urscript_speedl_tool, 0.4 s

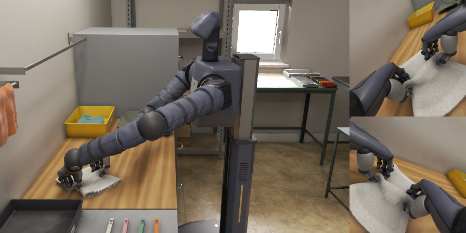R -310 712 1287, -15 98 -13, -91 -9 40, 12, tips 16 39 122, 21 64 124, 4 68 124, -13 65 122, -27 66 109. L -379 713 1195, 7 98 18, 63 9 -77, 12, tips 16 -39 121, 21 -63 124, 4 -69 124, -12 -67 122, -28 -66 109. Base. Camera 731, 0 33 94, 100 -1 0

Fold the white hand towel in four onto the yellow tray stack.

speedl(in_tool([-0.001, 0.001, 0.005, 0.00, 0.00, 0.00]), a=5) # right
rq_move(255) # right
set_thumb([0.000, 0.000, 0.000]) # right
set_index([-0.002, -0.004, -0.002]) # right
set_middle([0.000, -0.003, 0.000]) # right
set_ring([0.000, -0.003, 0.000]) # right
set_little([0.000, -0.003, 0.000]) # right
speedl(in_tool([0.001, 0.001, 0.000, 0.00, 0.00, 0.00]), a=5) # left
rq_move(255) # left
set_thumb([0.001, -0.007, 0.000]) # left
set_index([0.001, 0.005, 0.001]) # left
set_middle([0.000, 0.004, -0.002]) # left
set_ring([0.000, 0.007, -0.001]) # left
set_little([0.000, 0.004, 0.000]) # left
set_base([0.000, 0.000, 0.000])
